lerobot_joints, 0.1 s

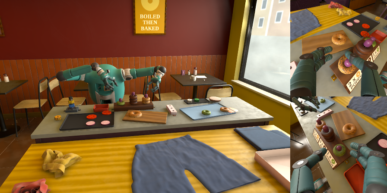R joints 121 46 -59 109 -99 62 -54, 492 130 1061, 33 67 -67, 87 -49 -6, 60, tips 0 -39 145, 12 38 146, -12 38 147. L joints -20 95 58 97 -48 55 -129, 519 431 1034, 63 -53 -56, -63 -78 2, 32, tips 0 25 146, 12 -24 146, -12 -24 147. Torso joints 373. Base. Camera 2066 269 1514, -94 7 -33, 8 100 0
{"right_j1.pos": 120.6, "right_j2.pos": 46.4, "right_j3.pos": -59.1, "right_j4.pos": 108.6, "right_j5.pos": -98.8, "right_j6.pos": 61.8, "right_j7.pos": -53.7, "right_grip.pos": 47, "right_thumb_x.pos": 0.0, "right_thumb_y.pos": -39.3, "right_thumb_z.pos": 145.3, "right_index_x.pos": 11.5, "right_index_y.pos": 37.5, "right_index_z.pos": 146.3, "right_middle_x.pos": -11.5, "right_middle_y.pos": 37.7, "right_middle_z.pos": 146.7, "left_j1.pos": -20.1, "left_j2.pos": 95.1, "left_j3.pos": 58.2, "left_j4.pos": 96.7, "left_j5.pos": -48.2, "left_j6.pos": 54.6, "left_j7.pos": -129.3, "left_grip.pos": 25, "left_thumb_x.pos": 0.0, "left_thumb_y.pos": 25.0, "left_thumb_z.pos": 145.8, "left_index_x.pos": 11.5, "left_index_y.pos": -23.6, "left_index_z.pos": 146.5, "left_middle_x.pos": -11.5, "left_middle_y.pos": -23.8, "left_middle_z.pos": 146.6, "t1.pos": 373.3, "forward.pos": 0.0, "left.pos": 0.0, "turn_left.pos": 0.0}

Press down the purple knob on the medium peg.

{"right_j1.pos": 120.6, "right_j2.pos": 46.4, "right_j3.pos": -59.2, "right_j4.pos": 108.6, "right_j5.pos": -98.8, "right_j6.pos": 61.8, "right_j7.pos": -53.7, "right_grip.pos": 48, "right_thumb_x.pos": 0.0, "right_thumb_y.pos": -39.1, "right_thumb_z.pos": 145.3, "right_index_x.pos": 11.5, "right_index_y.pos": 37.9, "right_index_z.pos": 146.4, "right_middle_x.pos": -11.5, "right_middle_y.pos": 37.5, "right_middle_z.pos": 146.9, "left_j1.pos": -20.8, "left_j2.pos": 93.2, "left_j3.pos": 56.6, "left_j4.pos": 100.6, "left_j5.pos": -49.8, "left_j6.pos": 51.5, "left_j7.pos": -128.5, "left_grip.pos": 25, "left_thumb_x.pos": 0.0, "left_thumb_y.pos": 25.1, "left_thumb_z.pos": 145.8, "left_index_x.pos": 11.5, "left_index_y.pos": -23.7, "left_index_z.pos": 146.4, "left_middle_x.pos": -11.5, "left_middle_y.pos": -23.9, "left_middle_z.pos": 146.5, "t1.pos": 373.4, "forward.pos": -0.1, "left.pos": 0.0, "turn_left.pos": 0.0}
